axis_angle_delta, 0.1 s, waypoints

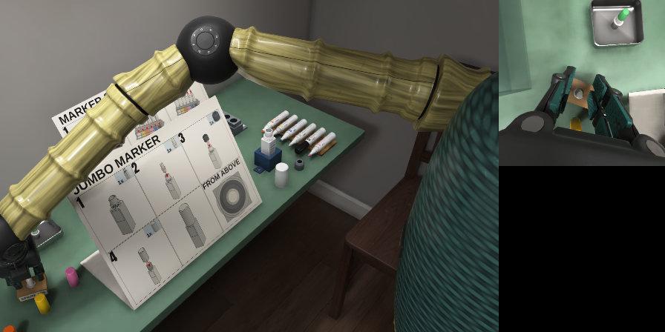R 920 108 55, 29 -26 -92, -67 -74 0, 32. Camera 249 576 933, 25 -71 -66, -94 -34 0

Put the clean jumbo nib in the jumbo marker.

position: 0.0 0.0 -0.1; rotation: -0.16 -0.06 0.99 0.6; gripper: 0.0
